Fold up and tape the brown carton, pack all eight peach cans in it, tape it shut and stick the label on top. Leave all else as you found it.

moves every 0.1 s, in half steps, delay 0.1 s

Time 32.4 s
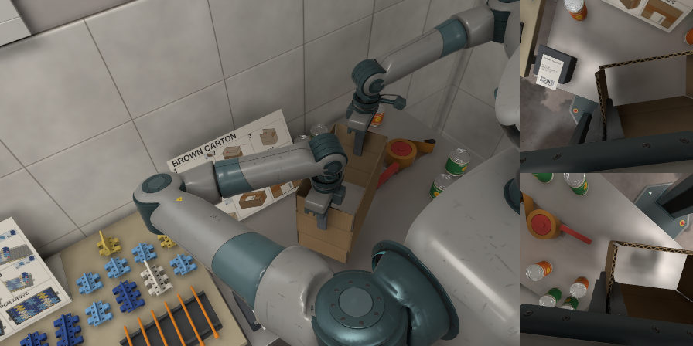C550 R556714442500600500459500409003e636621454 L525714379500600500541500591003e444648354

R481498522500448500500 L538498502500448500500
R481500522500448500500 L538498504500448500500
R480500520500448500500 L538500504500448500500
R480498520500448500500 L539500506502446499500
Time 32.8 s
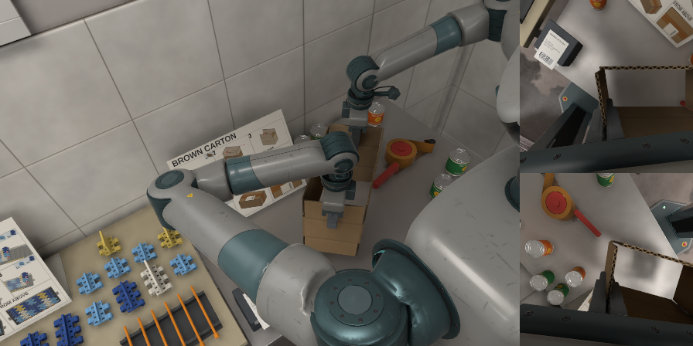C550 R553714447500600500487500401003e633620455 L531714379500600499514501599003e449651358

R480498518500448500500 L537498509502446499500
R482498517500448500500 L537498509500446500500
R481500515500448500500 L537498509500448500500
R481500515500448500500 L540498510500448500500
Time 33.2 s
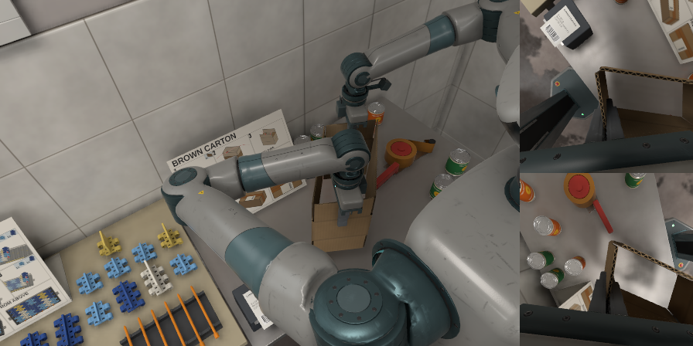C550 R550714450500600500512500401003e631621455 L536714380500600500488500599003e453653361

R479498514500448500500e480498501 L539498513501448502500
R479498514500446500500e475496500 L540498512500448500500
R480498511500446500500 L539498513500446500500e533492531
R480498510500446500500 L539500513500446500500e532480533
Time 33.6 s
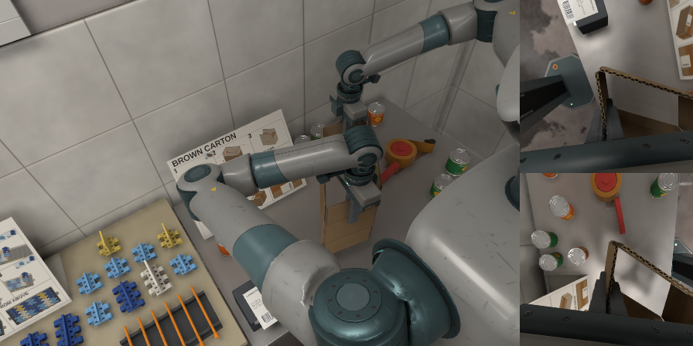C550 R547714453500600500539500408003e628620455 L543714382500600500461500592003e460656365

R480496510500448500500 L538496517500448500500
R480498510500448500500 L538498517502448499500
R481498507500448500500 L538498517500448500500
R479498508500448500500 L538498519500448500500
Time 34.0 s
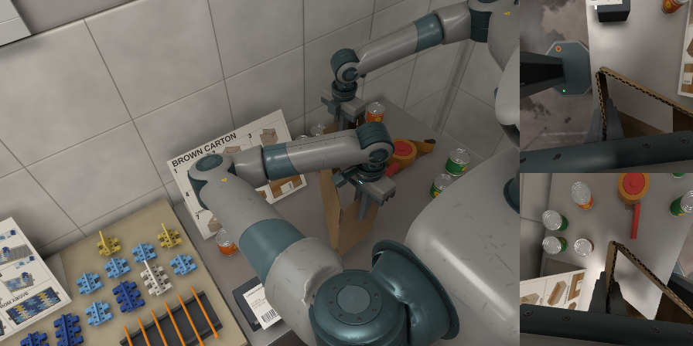C550 R544714456500600500567500426003e624620455 L550714385500600500433500575003e467655371

R479498506500448500500 L538498519500448500500
R481498505500450500500 L536500519500450500500e536502519
R488498501500464500500 L526500512500462500500e523494515
R493498498 L514500507500480500500e513486511
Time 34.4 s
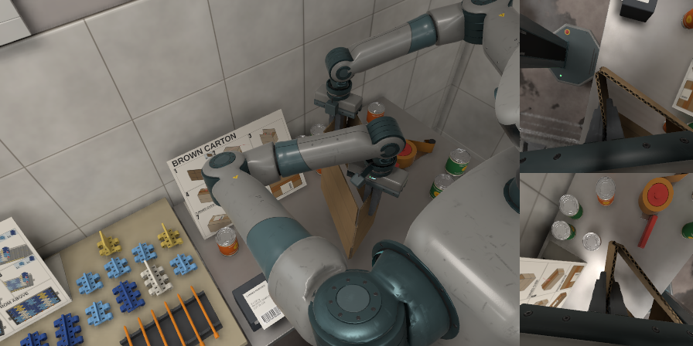C550 R541714458500600500584500446003e622621455 L556714388500600500416500554003e473656375

R499498496500506500500 L504498501500506500500e500474508
R499498496500526500500 L498498499500526500500e493470506
R501498496500540500500 L498498499500538500500
R501498496500544500500 L498500499500544500500
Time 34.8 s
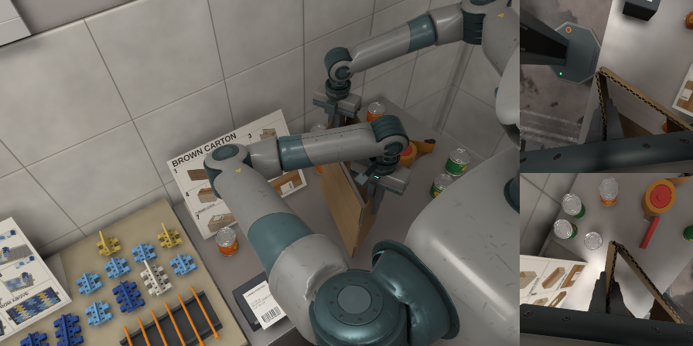C550 R540714458500600500579500439003e621621455 L556714389500600500421500561003e473652376

R501502496500546500500 L498502499500546500500
R501506496500548500500 L498506499500546500500
R501514496499548498500e492510500 L497514497500548500500
R501522496499548498500e492512500 L498522499502548499500
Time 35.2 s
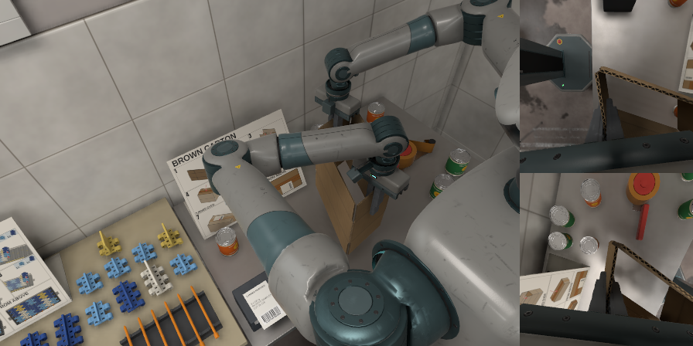C550 R540715458500600500560500420003e622622455 L556715389500600499440501580003e473650376

R501528496500548500500e488516501 L498528499502548499500
R501534496500546500500e488518501 L498534499500546500500
R501538496500546500500 L499538498500546500500
R501546496500544500500 L499546498500544500500
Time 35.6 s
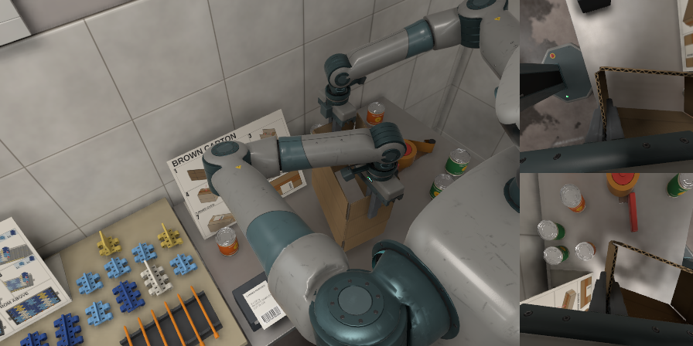C550 R540721458500600500537500407003e621624455 L556721389500600500463500593003e473651376

R501564496500536500500 L499562496500534500500
R501578496500524500500 L499578496502522499500
R499576496 L499576496
R499560496 L499560498
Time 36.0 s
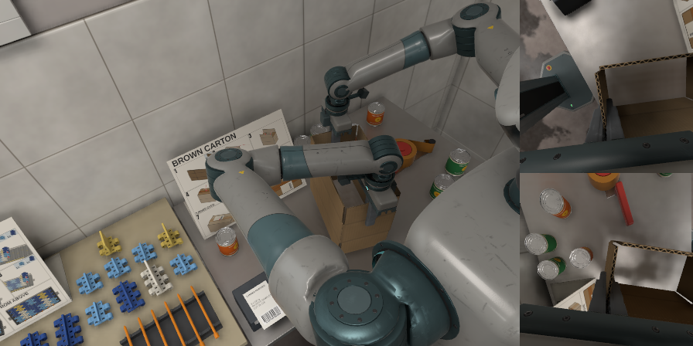C550 R541732458500600500522500402003e619631455 L556732389500600500478500598003e473657374

R499534496 L499534498
L499514498500500500500
R501504496500500500500
hold
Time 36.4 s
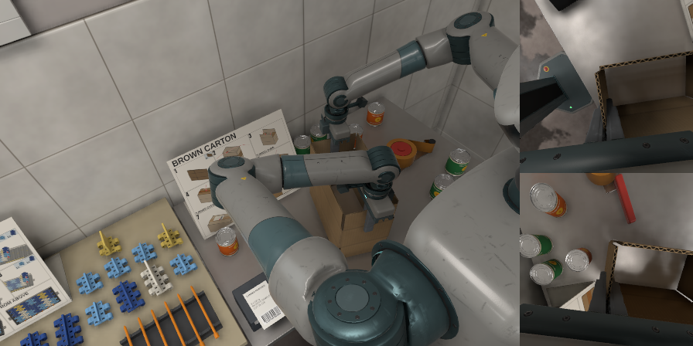C550 R540737458500600500521500402003e618634454 L556736389500600500479500598003e473660374

hold
hold
R499498496500500500521 L499498498500500500521
hold
hold
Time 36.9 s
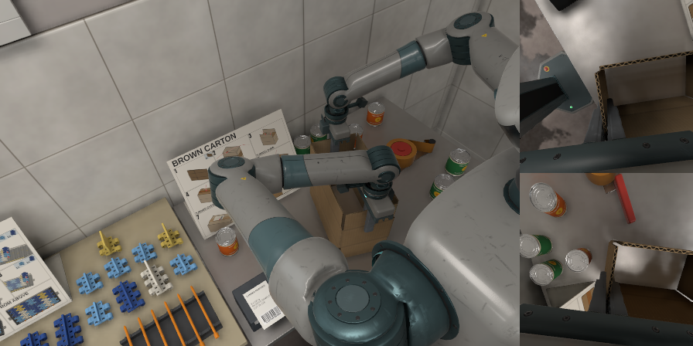C550 R540737458500600500521500402003e618634454 L556736389500600500479500598024e473659374

hold
hold
hold
hold
hold
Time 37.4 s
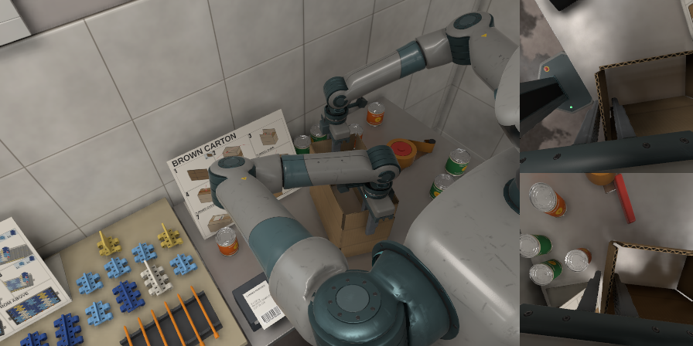C550 R540737458500600500521500402024e618634454 L556736389500600500479500598024e473659374

R501474496 L499476496
R501436496e505462503 L498436499
R501402487500500500500e509444504 L498404507502500499500
R504392476498500499500e514438505 L494396518504500501500
